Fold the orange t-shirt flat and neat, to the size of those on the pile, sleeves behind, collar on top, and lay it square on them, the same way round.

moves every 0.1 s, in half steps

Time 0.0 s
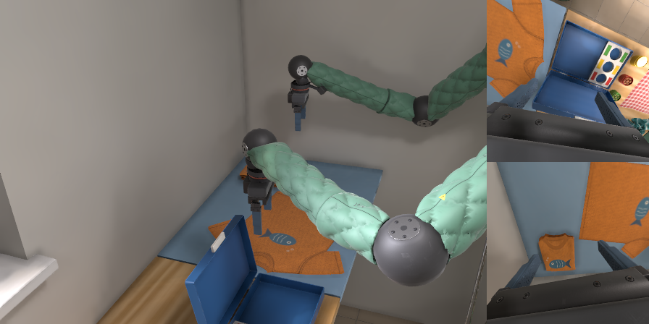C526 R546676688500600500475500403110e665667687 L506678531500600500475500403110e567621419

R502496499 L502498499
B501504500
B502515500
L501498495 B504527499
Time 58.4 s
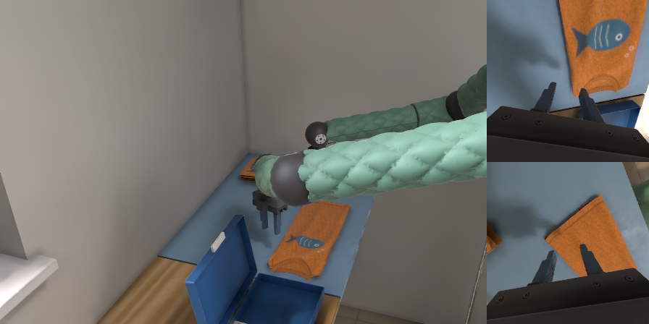C526 R559724648499600501567501425046e683651653 L513725587502600490566492426045e526617476

R553488449500536504500 L525488529506536494500
R551490448500538504500 L527488530507538496500
R543490451500538504500 L526490528505536497503
R535492453499534503503 L524492528505534497500
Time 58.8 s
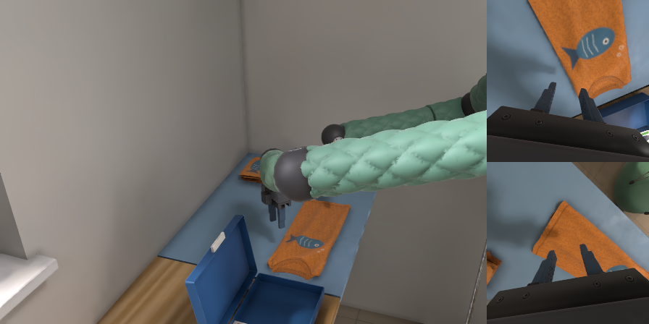C526 R569723638496600502543503410049e695652651 L518723594503600493543493410045e528617480

R525494457501532502500 L523494526505534497504
R513496460499532503500 L522496524503532498500
R504500456499532503500 L521498523502530496500
R499502452498530501500 L521502523502530496500
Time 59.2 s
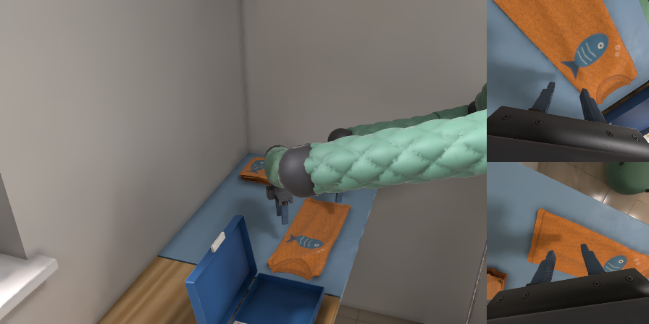C526 R571723629495600503519504402049e699658646 L523723600504600495520494402049e531617485

R498504445498532501500e485554455 L519504524503532498500
R493506441498534501503e483558449 L523504526503534498503
R492508437498534501500e480558447 L522506524502534496500
R490508441498532501500 L521508523502532496500
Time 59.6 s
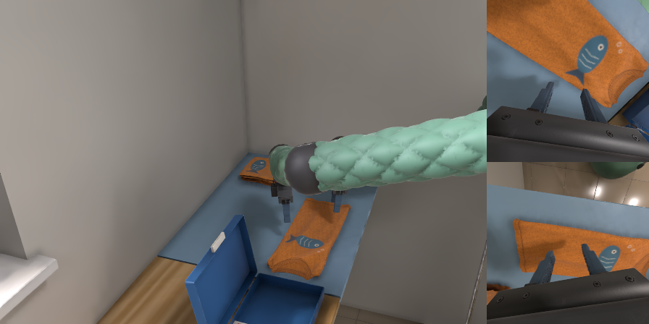C526 R569725616494600502494502400052e697669636 L527725606506600496494496400052e534619491

R489512439498532501500 L522512524502532496500
R488512442499530503500 L520512521503530498500
R489512446499528503500 L519512519503528498500
R493514453500524500500 L514512515503524498500
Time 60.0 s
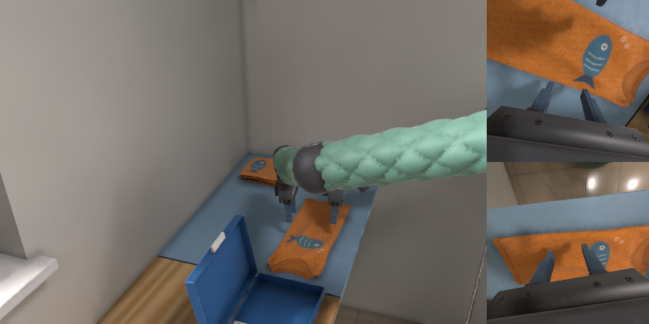C526 R566728604494600503471501404052e694679624 L531729611507600496472498404052e539622496

R492514460500520500500 L513512513503520498500
R494514471498514501500 L510514508502514499500
R497514483498510501500 L507514503500510500500
R499516491 L504516500500506500500
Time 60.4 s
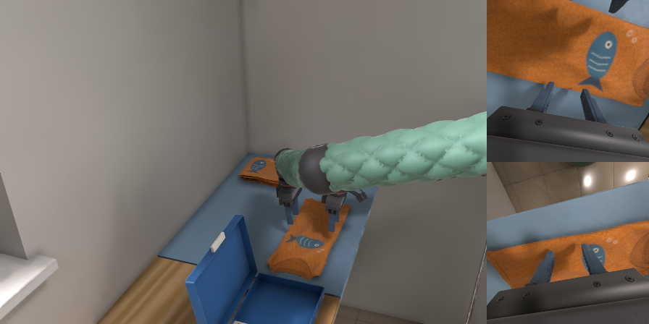C526 R564732599494600502462500408052e693684618 L533732613508600496462500408052e543624499

R502518496500502500500 L502518499
R502522499 L501522497
R501522497501502502500 L502522496500502500500
R501512497 L502512496
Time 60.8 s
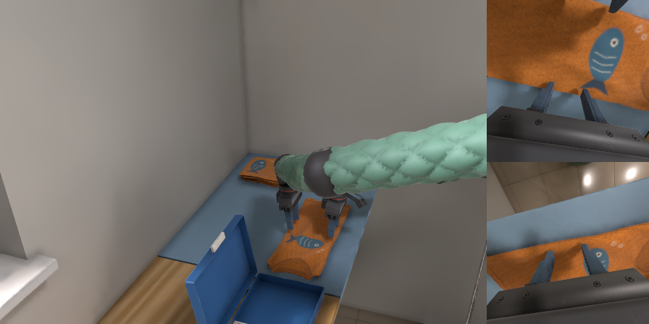C526 R564737599494600503461500408052e693685616 L533738613508600496461500408052e546628501

hold
hold
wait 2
R502506499 L501504497
R502516499 L501514497
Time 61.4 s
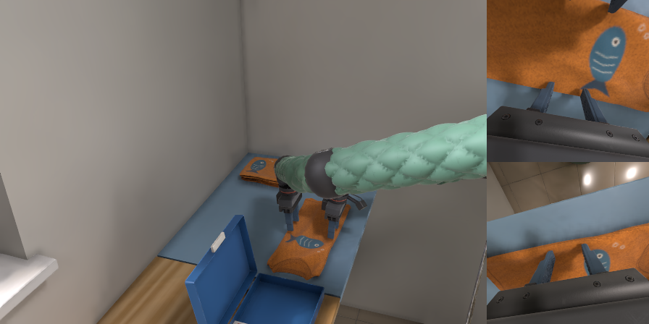C526 R564739599493600503461500408052e693685615 L533739613508600496461500408052e546628502

R499520498 L502518496
R499520498 L503518498
R501516497 L501514497
R501510497 L502508496
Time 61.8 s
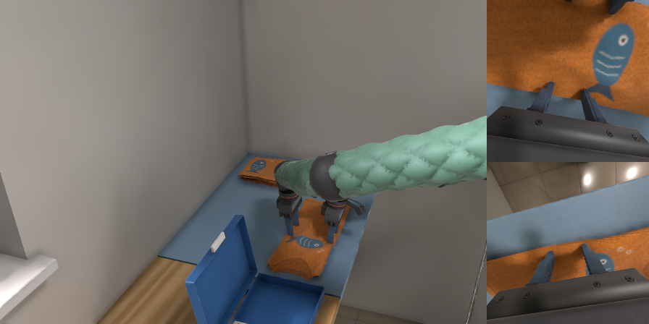C526 R564744599493600503461500408052e693686614 L533744613508600496461500408052e549631503

R502506499 L502504496
R502506499 L502504496
L501504497
R502502499
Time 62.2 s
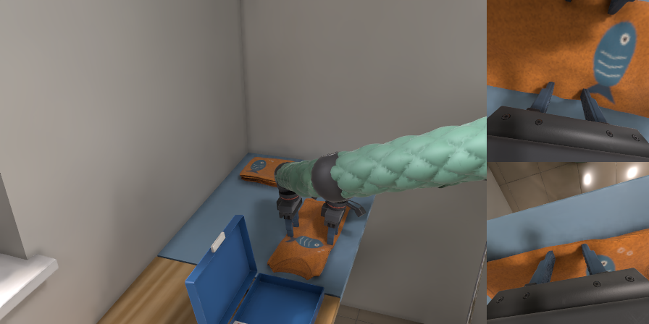C526 R564745599493600503461500408052e693686614 L533745613508600496461500408051e550632504

hold
hold
R501502497500500500497 L502500496500500500497
L501500495
R501502495502500499492 L500500493500500500493
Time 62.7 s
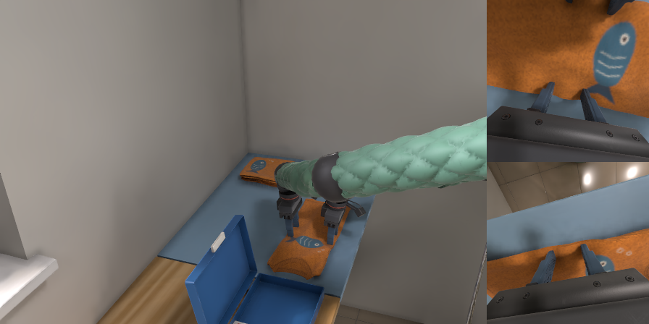C526 R564745599493600503461500408049e693687614 L533745613508600496461500408049e550632504

L500500493
R500502496500500500497 L500500493500500500497
R499502494 L499500491
R500502493500500500497 L499500491500500500497
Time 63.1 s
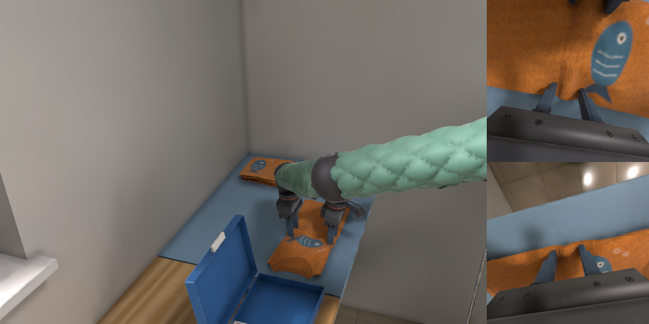C526 R564745599493600503461500408041e692687613 L532745612508600496461500408042e550632503

L499500491
R500502496500502500497 L500500493500500500497
R499502494 L499500494
R501502495500500500497 L499500494500500500496
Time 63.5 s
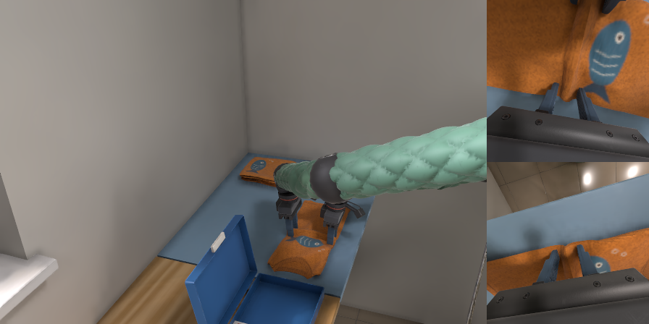C526 R563745598494600503460500408035e692687613 L532745612508600496460500408036e549632502

R501502495 L499500491
R500502496500500500496 L499500491501500502497
R500502493
R500502493500500500497 L500500493500500500497
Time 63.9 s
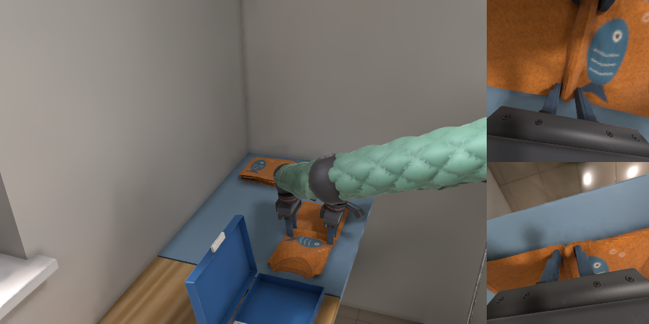C526 R563745597494600503460500408028e692687613 L531745611508600497460500408029e548632501

L500500493
R500502496500500500497 L500500493500500500496
R499502494 L500500493
R500502493500500500496 L500500493500500500497
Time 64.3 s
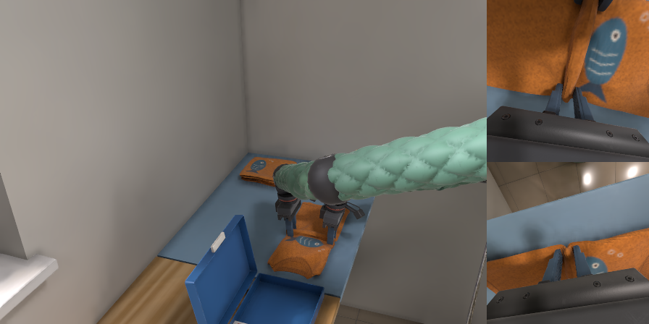C526 R563745597494600503460500408023e691688612 L531745610508600497460500408022e548632501

R500502493 L499500491
R499502494500500500497 L499500491500500500496
R499502494 L499500491
R500502493500500500492 L500500493500500500492
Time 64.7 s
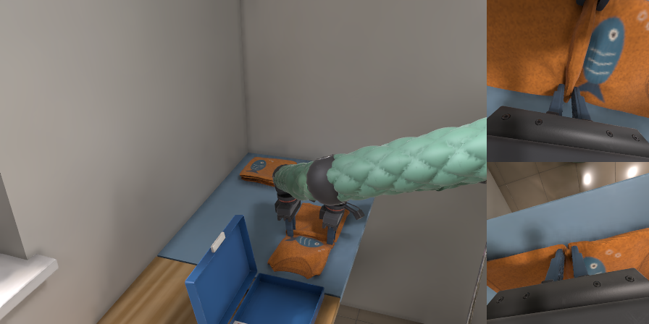C526 R562745596494600503460500408016e691688612 L531745609508600497460500408015e547632500

R499502491500500500492 L499500491500500500492
R499502491 L500500488
hold
R501502495 L501500495
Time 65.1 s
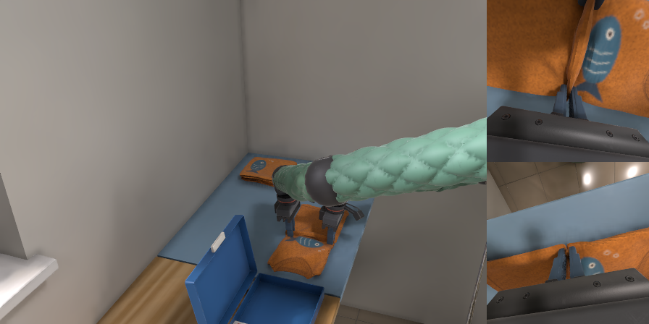C526 R562745595494600503460501408008e690688611 L530745608508600497460500408007e546632498

hold
hold
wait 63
R501496495 L502496496
R501488495 L501490495
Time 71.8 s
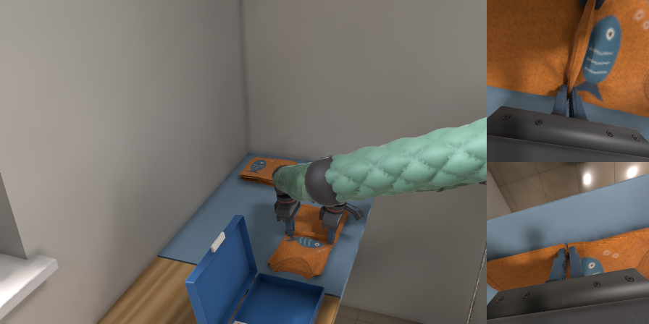C526 R562744594494600503460500408008e690688611 L530745608508600496460500408007e546631498

R500480496 L501478495
R500470496 L501468495
R500464493 L500464493
R500464493 L500464493
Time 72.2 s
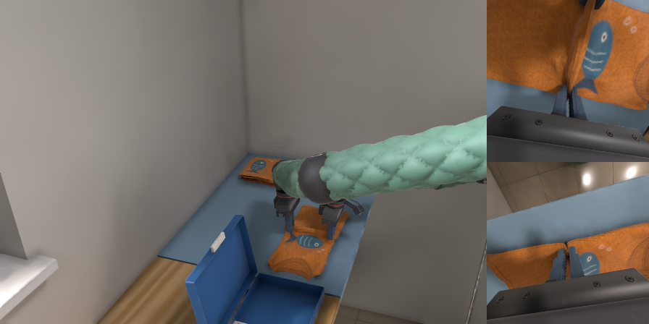C526 R561738594494600503460500408008e690688612 L530739607508600497460500408007e542628496

R500464493 L501464495
R500464496498500501500 L500462496
R500462496 L499460494498500501500
R500458496497500499500 L500458493496500500500
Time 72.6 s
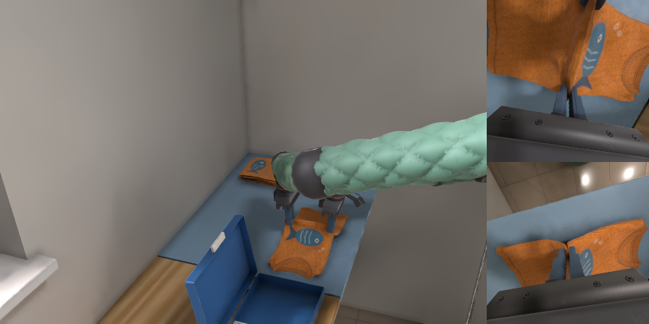C526 R561731593493600502460499408008e689687613 L530731607507600496460499408007e538624494

R500456496497500502500 L499454494496500500500
R499454494497500502500 L499454494497500502500
R499454494497500502500 L499454494497500502500
R498452497495500503500 L500452496497500502500
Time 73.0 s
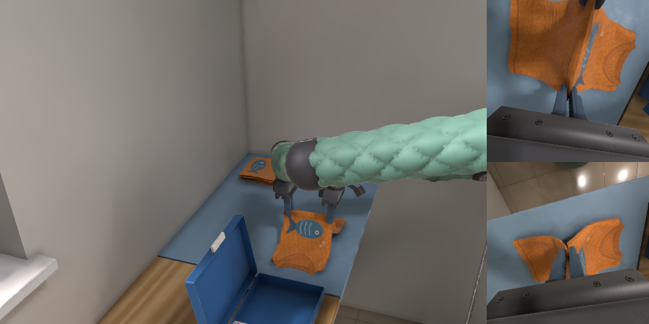C526 R560721592491600499461496408008e688687615 L529721606506600493460496408007e535617493

R500454496 L500452496495500503500
R500456496497500502500 L500454496494500501500
R498454497497500502500 L500454496
R498456497497500502500 L497454495497498502500
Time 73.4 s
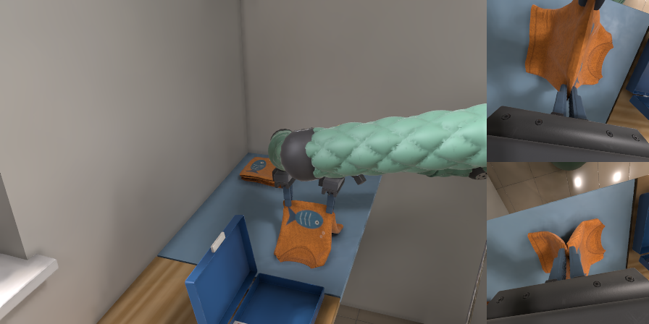C526 R560711592490599496461492408008e687686616 L528712605505599489461492408007e533611493

R497456495497498502500 L494454494
R496454498497498502500 L495454496497498502500
R495454499497498502500 L492454495497498502500
R493458500497498502500e475482529 L495458496497498502500
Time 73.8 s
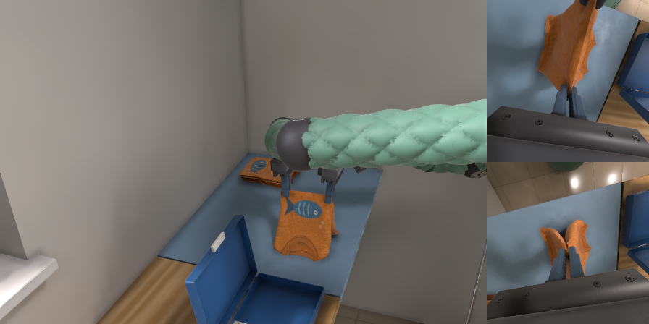C526 R558702592488599493462489408008e684685617 L527703605503599487462489408007e530605492

R494462501497498502500e477466551 L493462497497496502500
R493464504498496501500e476456561 L490462499497496502500
R491466505498494501500e474456558 L489466497498494501500
R488468507498492501500e474468542 L485468498498492501500
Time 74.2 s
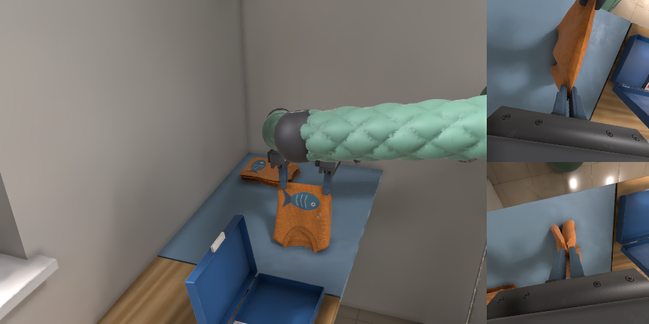C526 R556695594488599491466488407008e680677629 L524695605503599485466487407007e529600492

R486470508498490501500 L483470499498490501500
R487474510498488501500 L483472499498490501500
R489478509498490501500 L486478497500490500500
R491484505498492501500 L491486496500492500500
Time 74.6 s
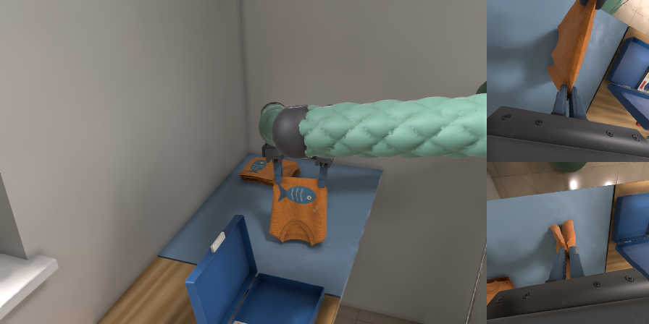C526 R553691596488599489473486405008e677673634 L520691605504599485473486405007e529598492

R497490502500496500500 L495492496
hold
hold
hold
